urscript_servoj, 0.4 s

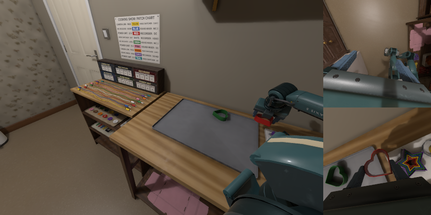R joints 93 117 -95 97 -119 70 62, 233 -740 99, 14 -50 -85, -97 -23 -2, 69. L joints 8 113 13 105 118 -103 19, 332 434 295, 0 0 -100, 0 -100 0, 110. Torso joints 323. Base. Head -32 33. Camera 105 -47 472, 71 -44 -55, -53 -85 0
servoj([1.6171, 2.0341, -1.6612, 1.6897, -2.0710, 1.2267, 1.0902]) # right
rq_move(94) # right
servoj([0.1334, 1.9736, 0.2298, 1.8256, 2.0642, -1.8005, 0.3347]) # left
rq_move(0) # left
set_torso([0.323])
set_base([0.000, 0.000, 0.0000])
set_head([-0.5591, 0.5770])

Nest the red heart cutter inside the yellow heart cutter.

servoj([1.6450, 2.1826, -1.6925, 1.6364, -2.1062, 1.2409, 1.1390]) # right
rq_move(113) # right
servoj([0.1365, 1.9625, 0.2210, 1.8360, 2.0535, -1.7949, 0.3392]) # left
set_torso([0.329])
set_base([0.000, 0.000, 0.0001])
